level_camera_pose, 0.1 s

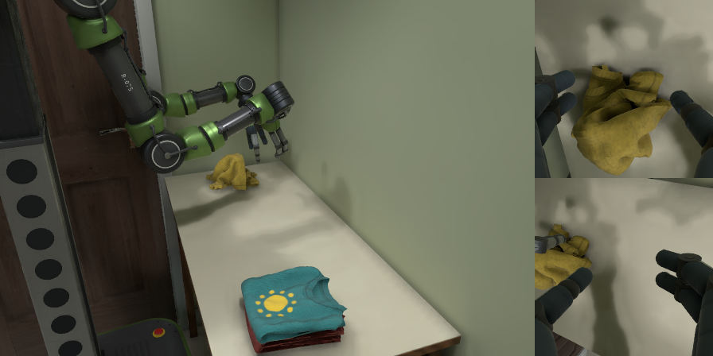R 6 437 1267, 12 91 40, 61 25 -75, 59, tips 0 -39 145, 12 38 146, -12 38 146. L -54 524 1471, 11 99 13, 16 11 -98, 89, tips 0 54 146, 12 -53 147, -12 -53 147. Base. Camera 649, -1 40 92, 100 2 0
R502609567512591540561525425059t500500500i500500500m500500500 L486631618511599513516511402089t500500500i500500500m500500500 B500500500

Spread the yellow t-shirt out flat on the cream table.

R502609567512591540561525425060 L487632617516598513499513401082t500494500i500504500m500504500
